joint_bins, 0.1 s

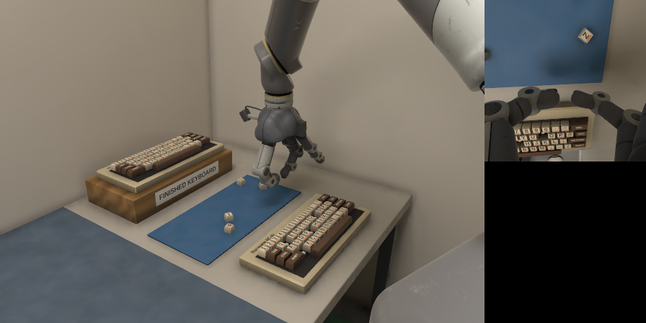R joints -1 47 -20 90 2 52 38, 653 -152 66, 1 -6 -100, 25 -97 6, 14, tips 0 -20 158, 30 122 160, 0 18 160, -30 123 159. Torso joints 812. Camera -16 405 497, 76 -51 -41, -56 -83 0

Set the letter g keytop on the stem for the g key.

128 140 127 106 126 140 132 24 128 128 128 128 128 128 128 128 128 128 128 128 128
